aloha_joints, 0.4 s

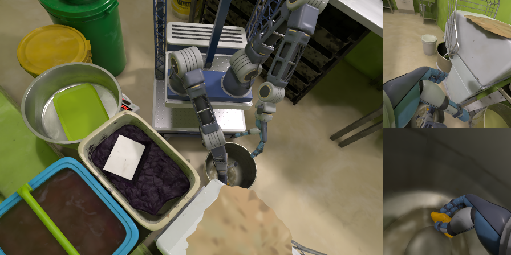R joints -24 115 20 64 20 -43 2, 604 170 25, 2 32 -95, 99 -13 -2, 19, tips 13 21 105, 20 53 106, 5 53 106, -8 34 55. L joints -69 -16 -66 146 19 -7 46, 590 83 692, 38 -71 -58, -70 -64 32, 81, tips 13 10 103, 18 -89 104, 3 -89 105, -11 -90 102. Torso joints 145. Camera 898 -234 1520, -41 12 -90, 3 99 12
[-1.210, -0.280, -1.146, 2.541, 0.332, -0.127, 0.808, 1.00, 0.013, 0.010, 0.103, 0.018, -0.089, 0.104, 0.003, -0.089, 0.105, -0.011, -0.090, 0.102, -0.418, 1.998, 0.356, 1.114, 0.350, -0.748, 0.039, 0.24, 0.013, 0.021, 0.105, 0.020, 0.053, 0.106, 0.005, 0.053, 0.106, -0.008, 0.034, 0.055, 0.145]

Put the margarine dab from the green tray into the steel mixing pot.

[-1.210, -0.280, -1.146, 2.541, 0.332, -0.127, 0.808, 1.00, 0.013, 0.010, 0.103, 0.018, -0.089, 0.104, 0.003, -0.089, 0.105, -0.011, -0.090, 0.102, -0.419, 1.999, 0.356, 1.112, 0.351, -0.748, 0.039, 0.45, 0.013, 0.015, 0.105, 0.020, 0.064, 0.106, 0.005, 0.064, 0.106, -0.008, 0.034, 0.055, 0.145]
